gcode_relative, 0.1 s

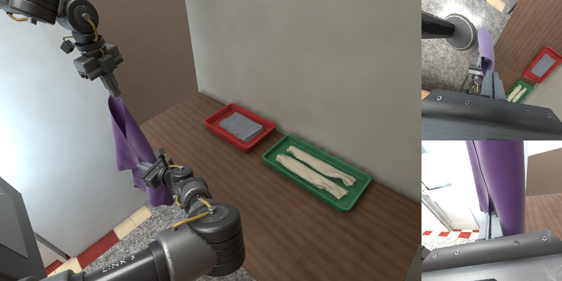R 456 95 1148, -25 95 -21, 97 25 0, 2. L 484 129 1433, 5 2 -100, 96 26 5, 2. Base. Camera 322 -509 1755, 45 57 -68, 73 -68 -9

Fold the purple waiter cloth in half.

T1 G91 G1 X0.0 Y0.0 Z0.0 A0.0 B0.0 C0.0 S0.0
T2 G91 G1 X0.0 Y0.0 Z0.0 A0.0 B0.0 C0.0 S0.0
M100 (base) -10.1 0.0 0.0
